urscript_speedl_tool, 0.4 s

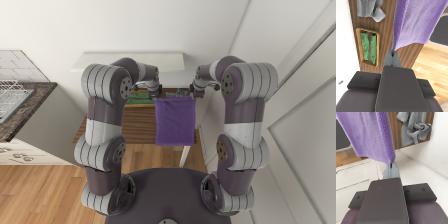R 159 527 524, -1 96 29, -1 -29 96, 3. L -74 532 526, 2 96 28, 0 28 -96, 5. Base. Head 0 52. Camera 845, 0 79 61, 100 0 0

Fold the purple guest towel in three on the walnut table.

speedl(in_tool([0.001, 0.027, -0.027, -0.05, 0.00, 0.00]), a=5) # right
rq_move(251) # right
speedl(in_tool([0.003, -0.028, -0.026, 0.04, 0.00, 0.01]), a=5) # left
rq_move(249) # left
set_base([0.000, 0.000, 0.000])
set_head([0.00, 0.00])
